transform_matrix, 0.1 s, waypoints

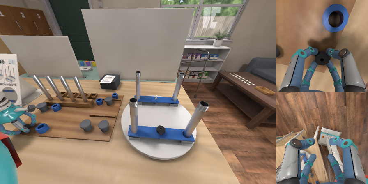R 299 -401 1192, 0 0 -100, -87 49 0, 46, tips 0 -30 123, 30 0 123, 0 30 123, -30 0 123. L 87 604 802, 0 1 -100, -3 -100 -1, 31, tips 0 21 124, 21 0 124, 0 -23 123, -23 0 124. Base. Head 32 36. Camera 150 46 1175, 69 43 -59, 53 -85 0
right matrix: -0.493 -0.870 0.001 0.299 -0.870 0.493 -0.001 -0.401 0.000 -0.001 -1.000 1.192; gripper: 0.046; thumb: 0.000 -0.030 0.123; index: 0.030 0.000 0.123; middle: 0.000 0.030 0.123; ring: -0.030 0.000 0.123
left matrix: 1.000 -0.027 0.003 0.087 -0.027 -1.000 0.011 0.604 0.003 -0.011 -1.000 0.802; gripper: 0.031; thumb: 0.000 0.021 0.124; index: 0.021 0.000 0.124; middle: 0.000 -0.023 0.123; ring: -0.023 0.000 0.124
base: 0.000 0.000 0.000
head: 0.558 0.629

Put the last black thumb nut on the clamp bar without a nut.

right matrix: -0.499 -0.866 0.001 0.299 -0.866 0.499 -0.002 -0.401 0.001 -0.002 -1.000 1.191
left matrix: 0.999 -0.036 0.003 0.087 -0.036 -0.999 0.011 0.604 0.003 -0.011 -1.000 0.802; gripper: 0.015; thumb: 0.000 0.017 0.122; index: 0.014 0.000 0.121; middle: 0.000 -0.017 0.121; ring: -0.017 0.000 0.121
head: 0.554 0.629
